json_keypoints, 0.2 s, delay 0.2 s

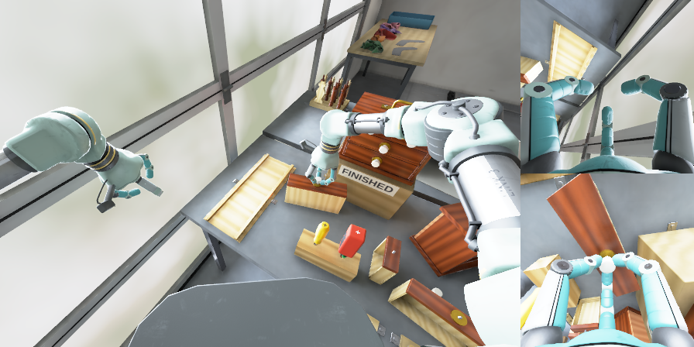R 598 -255 927, 0 1 -100, 24 -97 -1, 17, tips 0 -16 145, 15 8 146, -14 8 145. L 485 270 1066, 28 -14 -95, -40 88 -25, 43, tips 0 30 132, 26 -14 132, -25 -15 132. Base. Head -4 47. Camera 106 -4 1508, 68 -5 -73, -7 -100 0
{"right": {"points": [598.4, -255.5, 1047.1, 593.8, -237.1, 927.2, 602.7, -272.5, 927.0], "thumb": [0.0, -16.3, 144.9], "index": [14.6, 8.3, 145.8], "middle": [-13.7, 7.6, 145.1]}, "left": {"points": [451.4, 287.5, 1179.9, 472.5, 298.1, 1058.1, 497.6, 242.4, 1074.0], "thumb": [0.0, 29.9, 132.4], "index": [25.9, -14.4, 132.0], "middle": [-25.4, -14.5, 132.3]}, "base": [0.0, 0.0, 0.000], "head": [-0.070, 0.820]}

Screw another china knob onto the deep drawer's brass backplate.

{"right": {"points": [598.2, -254.4, 1046.6, 603.9, -231.3, 926.7, 592.0, -276.1, 926.5], "thumb": [0.0, 12.4, 125.4], "index": [-22.5, -13.3, 111.8], "middle": [22.1, -12.3, 112.4]}, "left": {"points": [451.7, 287.1, 1179.4, 472.7, 297.8, 1057.6, 497.7, 242.2, 1073.4], "thumb": [0.0, 30.1, 132.4], "index": [25.9, -14.5, 131.9], "middle": [-25.5, -14.7, 132.3]}, "base": [0.0, 0.1, 0.000], "head": [-0.071, 0.820]}
